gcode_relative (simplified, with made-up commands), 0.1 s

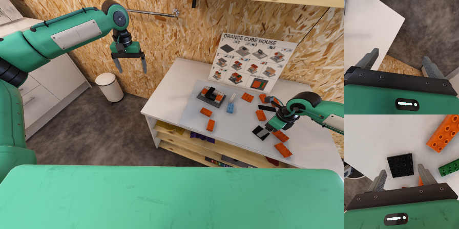R 401 -471 43, -1 1 -100, 61 -79 -1, 78. L 620 198 235, 0 0 -100, 0 100 0, 110. Base. Camera 126 0 573, 57 1 -82, 1 -100 0

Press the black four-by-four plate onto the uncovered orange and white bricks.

G4 P0
